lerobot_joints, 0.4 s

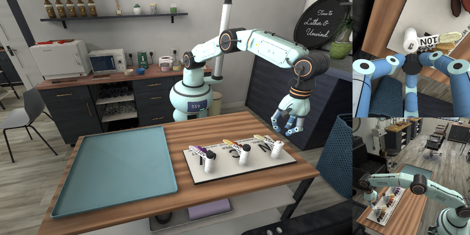R joints -14 55 42 1 79 -165, 652 165 161, -3 2 -100, -100 3 3, 22, tips 0 -18 146, 17 10 146, -17 10 146. Torso joints 309. Base. Camera 1080 -357 567, -83 17 -53, 22 98 -3
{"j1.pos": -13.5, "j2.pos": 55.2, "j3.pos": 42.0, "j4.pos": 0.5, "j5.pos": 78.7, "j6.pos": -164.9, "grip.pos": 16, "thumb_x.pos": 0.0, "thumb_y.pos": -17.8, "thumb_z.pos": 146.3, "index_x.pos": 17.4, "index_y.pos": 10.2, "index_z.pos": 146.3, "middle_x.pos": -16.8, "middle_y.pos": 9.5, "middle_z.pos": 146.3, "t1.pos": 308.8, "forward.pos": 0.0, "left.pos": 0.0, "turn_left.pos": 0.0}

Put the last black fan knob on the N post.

{"j1.pos": -14.1, "j2.pos": 55.6, "j3.pos": 46.8, "j4.pos": -1.5, "j5.pos": 72.6, "j6.pos": -165.9, "grip.pos": 5, "thumb_x.pos": 0.0, "thumb_y.pos": -3.5, "thumb_z.pos": 139.2, "index_x.pos": -1.0, "index_y.pos": -0.7, "index_z.pos": 136.1, "middle_x.pos": 1.7, "middle_y.pos": -1.1, "middle_z.pos": 135.2, "t1.pos": 308.8, "forward.pos": 0.0, "left.pos": -0.1, "turn_left.pos": 0.0}
